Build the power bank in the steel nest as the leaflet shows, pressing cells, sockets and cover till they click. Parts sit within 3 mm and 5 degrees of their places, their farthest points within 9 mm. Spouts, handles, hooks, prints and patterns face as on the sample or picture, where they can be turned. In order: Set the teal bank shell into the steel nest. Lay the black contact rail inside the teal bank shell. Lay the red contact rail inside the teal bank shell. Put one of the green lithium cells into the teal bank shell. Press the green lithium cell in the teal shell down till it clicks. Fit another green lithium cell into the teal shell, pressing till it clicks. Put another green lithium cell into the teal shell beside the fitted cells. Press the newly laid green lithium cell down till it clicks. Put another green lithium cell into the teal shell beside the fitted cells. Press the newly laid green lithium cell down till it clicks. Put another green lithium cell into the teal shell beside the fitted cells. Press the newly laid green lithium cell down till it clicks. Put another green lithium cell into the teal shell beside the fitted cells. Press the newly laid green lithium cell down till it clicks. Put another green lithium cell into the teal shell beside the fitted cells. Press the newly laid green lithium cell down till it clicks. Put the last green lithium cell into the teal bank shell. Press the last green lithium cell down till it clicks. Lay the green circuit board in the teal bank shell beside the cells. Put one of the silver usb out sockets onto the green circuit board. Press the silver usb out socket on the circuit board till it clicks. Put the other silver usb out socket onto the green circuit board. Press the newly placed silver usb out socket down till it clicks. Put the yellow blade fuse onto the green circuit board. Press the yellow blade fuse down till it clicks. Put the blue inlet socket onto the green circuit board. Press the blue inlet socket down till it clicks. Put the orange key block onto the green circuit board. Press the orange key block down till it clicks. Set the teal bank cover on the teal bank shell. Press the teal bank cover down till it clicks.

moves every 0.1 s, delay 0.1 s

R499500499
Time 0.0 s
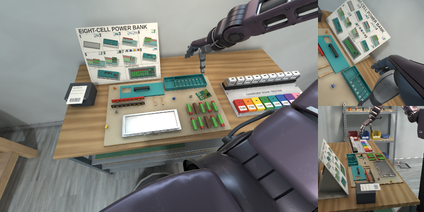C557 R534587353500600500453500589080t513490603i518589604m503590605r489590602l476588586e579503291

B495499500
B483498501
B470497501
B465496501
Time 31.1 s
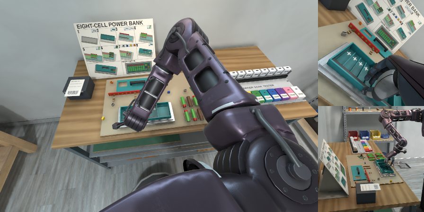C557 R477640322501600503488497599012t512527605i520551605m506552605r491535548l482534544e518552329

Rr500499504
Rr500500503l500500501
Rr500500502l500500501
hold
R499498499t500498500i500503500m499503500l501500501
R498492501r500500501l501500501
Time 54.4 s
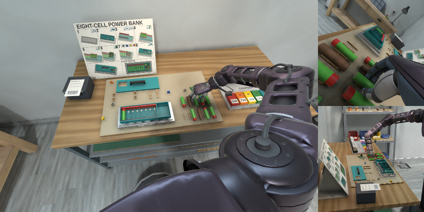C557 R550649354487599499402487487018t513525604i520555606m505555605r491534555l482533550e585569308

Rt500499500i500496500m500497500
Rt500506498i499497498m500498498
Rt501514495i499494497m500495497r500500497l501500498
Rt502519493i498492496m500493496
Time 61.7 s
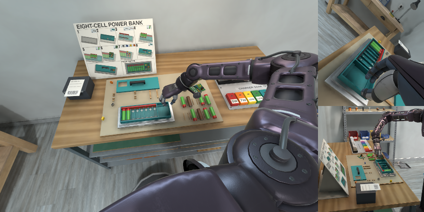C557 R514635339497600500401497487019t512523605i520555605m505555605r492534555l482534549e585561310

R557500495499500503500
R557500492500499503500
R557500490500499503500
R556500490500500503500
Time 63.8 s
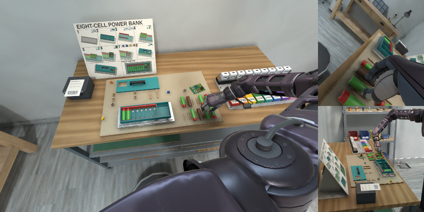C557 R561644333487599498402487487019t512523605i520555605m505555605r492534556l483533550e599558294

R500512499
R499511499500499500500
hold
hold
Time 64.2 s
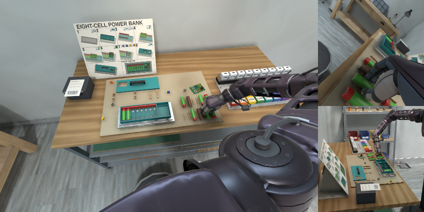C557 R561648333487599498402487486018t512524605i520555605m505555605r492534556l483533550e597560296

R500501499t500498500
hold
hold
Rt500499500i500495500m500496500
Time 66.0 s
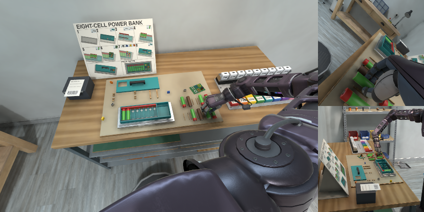C557 R561645333487599498402487486013t512527604i521552605m505553605r492534550l483533545e598559295

R468467499500500499500r499501498l500501499
R454479498
R445491498500500499500
R442497498500500499500
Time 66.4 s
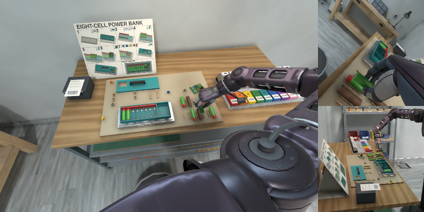C557 R547634333489599498402489486013t512527604i521552605m505553605r491535548l482534543e600555292

R443499498500500499500
R443499498500500499500e483510524
R442499497e479507527
R442499498501501499500
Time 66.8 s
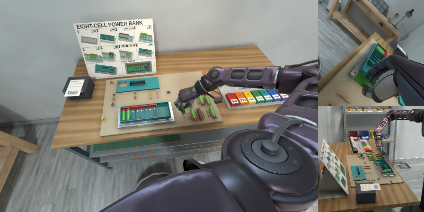C557 R525634332490600498401490486013t512527604i521552605m505553605r491535548l482534543e595559299

R443500497
R443499497500500499500
R444499497500500499500
R443499497500500498500
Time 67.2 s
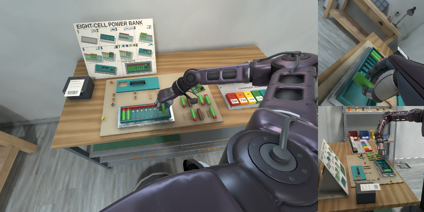C557 R502633331492600499401492486013t512527604i521552605m505553605r491535548l482534543e584562311

R443500497
R443499497e452500526
R446499497501500499500e453498522
R450500497
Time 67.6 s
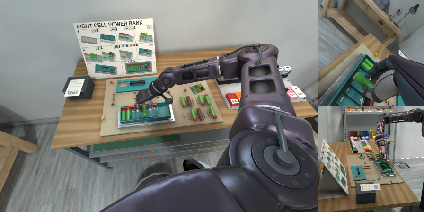C557 R480633330494600499401494486013t512527604i521552605m505553605r491535548l482534543e566563322

R465505497
R481510498500501500500
R493509499
hold
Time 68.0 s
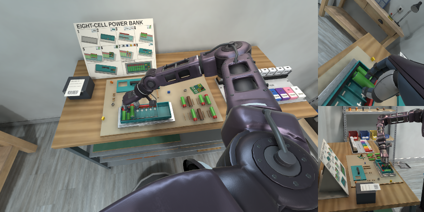C557 R468636330495600499401495486013t512527604i521552605m505553605r491535548l482534543e552565327

hold
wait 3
R501500498
hold
hold
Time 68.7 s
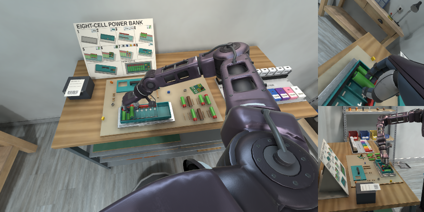C557 R468637330495600499401495486013t512527604i521552605m505553605r491535548l482534543e552565327

R500499499
Rm500492497r500501499l500501499
Ri498490496
R499502499
R499506499
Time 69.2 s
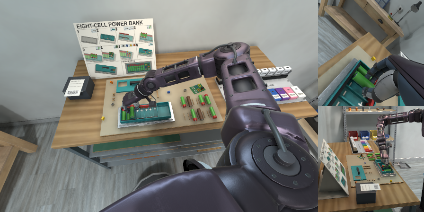C557 R468637330495600499401495486013t512527604i520552605m505553605r491535547l482535543e552565327

R499510499500501499500
R500511499
R500509499
R500505499
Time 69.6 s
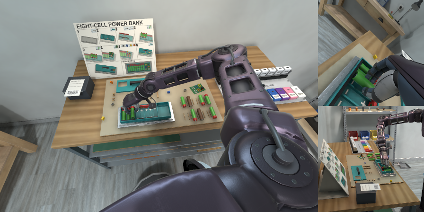C557 R468640330496600499401495487013t512527604i520552605m505552605r491535547l482535542e551567327

hold
hold
Rt502513496i498493498m500494498r500501500
Rt501505499i499497499m500498499
Rt500499500i500501500m500501500r500499500
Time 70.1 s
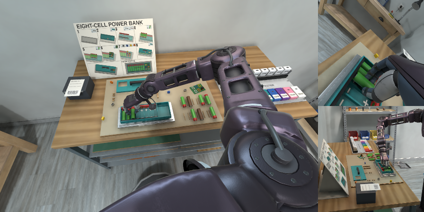C557 R468642330496600499401496487013t512527604i520552605m505552605r491536547l482535542e551568327

Rt500498500i501502500m500502500r500499500
hold
hold
hold
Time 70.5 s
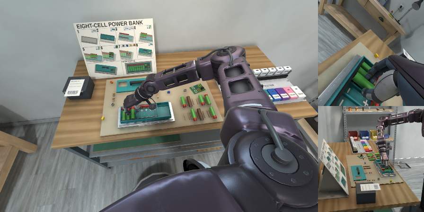C557 R468641330496600499401495487017t512524604i520554605m505554605r492535547l482535542e551568327

R501493499500500499500m500501500r500500501l500499502
R502487499501500497500t500499500i500501500r500499505
R506490500501500493500l500499505
R510499500502499490500
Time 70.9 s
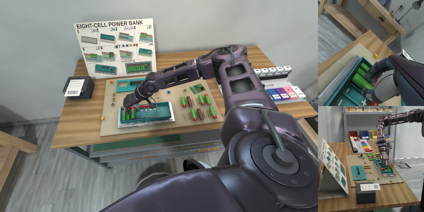C557 R469639330498600500401498487018t512524604i520555605m506555605r492534550l482534544e551565327

R509507500501499492500r500500502
R505511500r500500502
R504514500500500498500i499500500l500500501
R503516500r500500502l500500501
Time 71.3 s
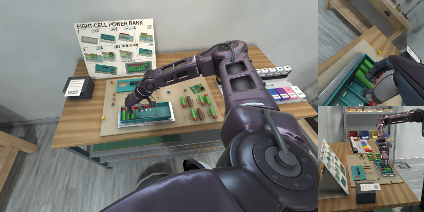C557 R472640331506600501401506486019t512524604i520555605m506556605r492534553l482534548e551565328

R501512500
Rl501500501
Ri500505502m500502502
R503511501m500503502
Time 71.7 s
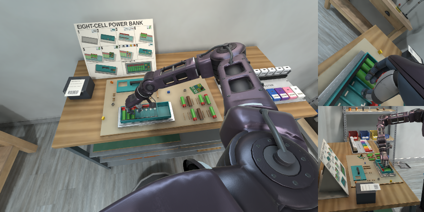C557 R472641331505600502401506486016t512523604i519551604m505553604r492534555l482533549e550566328

Ri501507503l500499501
R503507501i501508503m500504503e497498501
R503498501
R510490503i501508502m500504502
R523483506500500500500
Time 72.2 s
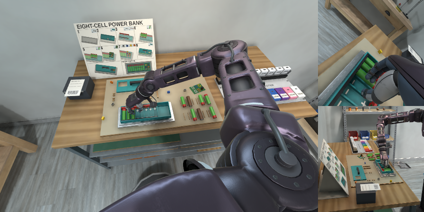C557 R474640331507600501401507486021t512523604i520558606m505557607r492534555l482532550e552563327

R538481509500500502500i500499499m500499499
R550488511499500503500i500496499m500498499r500500501
R556496513499500504500m500498499
R557500514499500503500
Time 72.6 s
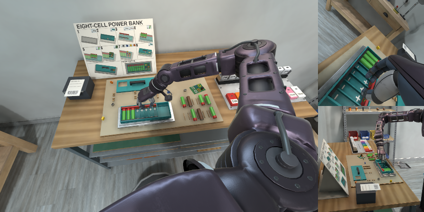C557 R489635335504600500401504486021t512523604i520557606m505556606r492534555l482532550e564561324

R557500514500501503500i500499500
R556500514500500503500
R557500514500500503500
R556500514500500503500
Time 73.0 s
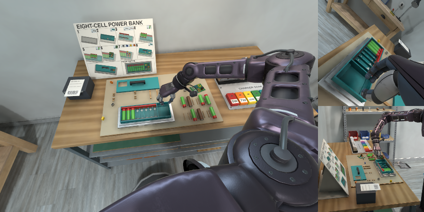C557 R514635342498600500401498487020t512523604i520556606m505556606r492534556l482532550e584562311

R557500514500500503500
R557500515500500503500
R557500515499500503500
R556500514499500503500
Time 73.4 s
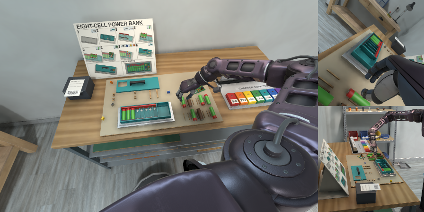C557 R534635347494600499401494487020t512523604i520556606m505556606r492534556l482532550e590561305

R556500514500499503500
R556500514500499503500e499500501
R551504513500500503500
R542513511500500502500
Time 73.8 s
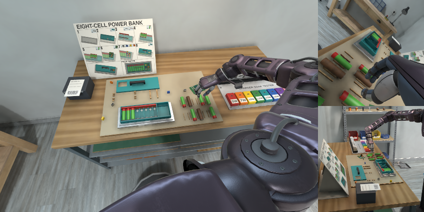C557 R559635353488599499402488487020t512523604i520556606m505556606r492534556l482532550e591561303

R528521507500500501500
R514522504
R504517501
R500509499
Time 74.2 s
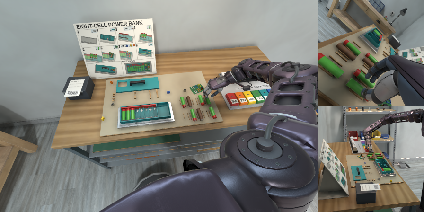C557 R567643355487599498402486487020t512523604i520556606m505556606r492534556l482532550e587567306

R499503499
hold
hold
hold
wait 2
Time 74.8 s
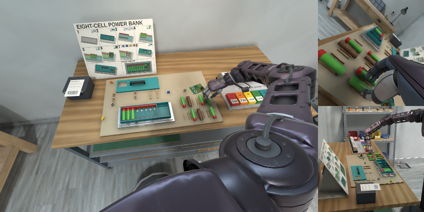C557 R567644355487599498402487487020t512523604i520556606m505556606r492534556l482532550e586568307

R498499499
hold
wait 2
R499504499
R499509499
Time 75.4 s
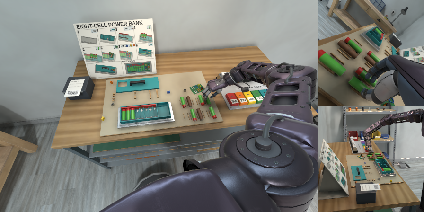C557 R566644356487599498402487487020t512523604i520556606m505556606r492534556l482532550e586568307

R499512499
R500511499
R499506499
hold
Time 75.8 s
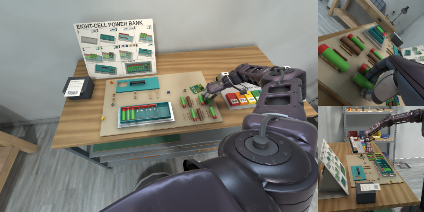C557 R567649355487599498402487487020t512523604i520556606m505556605r492534556l482532550e584571308

hold
Rt500504501i500494500m500495500
hold
Rt500504500i500493500m500495500
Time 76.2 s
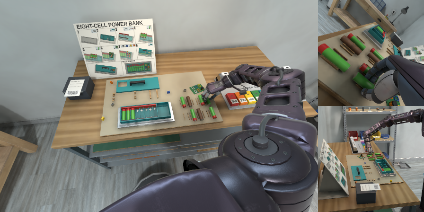C557 R566649356487599498402487487016t512524605i520553606m505554606r492534556l482532550e583572309

Rt501504499i499496499m500498499
Rt501509497i499495498m500497498r500500498l500501499
Rt501510497m500496498l501500498
Rt501513497i499492498m500494498r500500497
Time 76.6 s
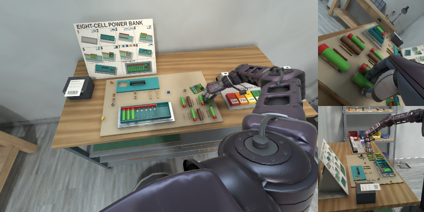C557 R566649356487599498402487487014t512525605i520552606m505553605r492534555l482533549e584572309

Rt501513497i498491498m500493498l501500498
Rt501514496i498490497m500492497r500500498l500500498
Rt502515495r500500498l500500498
R500499499t502516494i498490496r500500498l500500498
R500491499t502518494i498489496m499491496r500500498e506499496
R498480499
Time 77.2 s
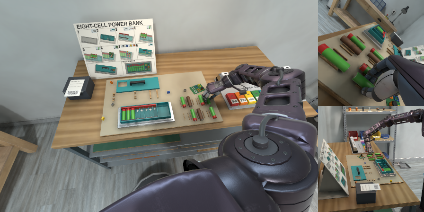C557 R567649355487599498402487487013t512526605i520552606m506552606r492534551l482533546e584572309

R490466497t502520493m499490496r500501498l500501498
R479460494
R464468490500499499500
R452483486m499491496r500501498l500501499
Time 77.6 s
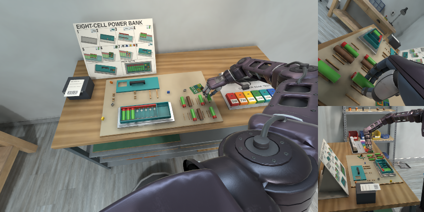C557 R563638355488599499402487487013t512526605i520551606m506552605r492534549l482534544e590564304

R444493485500500499500
R442497485
R442499484500500499500
R443500484500500499500
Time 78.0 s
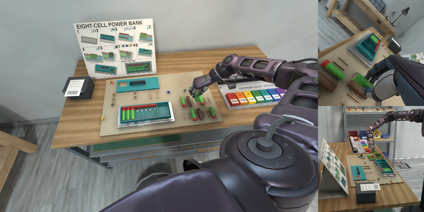C557 R543633349489599499401489487013t512526605i520551606m505552606r492535547l482535543e592561302

R443499484500500499500
R443499484
R443499484500500499500e481505518
R444499485e478503520
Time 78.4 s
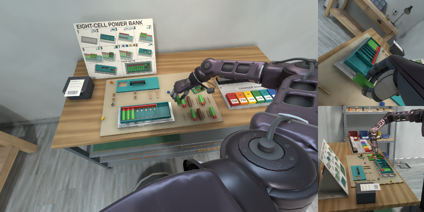C557 R518633342491600499401491487013t512526605i520551606m505552606r492535547l482535543e586564308

R443499485501500499500
R443500484
R444499484500500499500
R445499485500500499500
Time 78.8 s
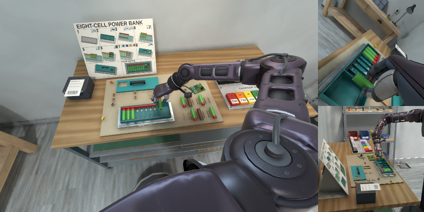C557 R498633337493600499401493486013t512526605i520551606m505552606r492535547l482535543e578566315

R446499485500500499500
R452501486500501499500e463503517
R467507490e473503511
R483511495
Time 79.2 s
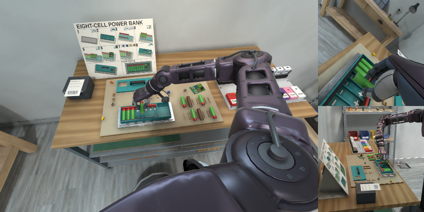C557 R478634332495600499401494486013t512526605i520551606m505552606r492535547l482535543e563568323

R494508497
R499503498
hold
hold
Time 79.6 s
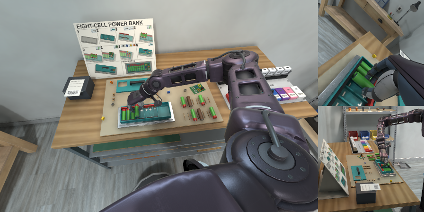C557 R473637330495600499401495487013t512526605i520551606m505552606r492535547l482535543e558569324

R500500499
R500504499501500500500
R499509499
R499511498501500500500
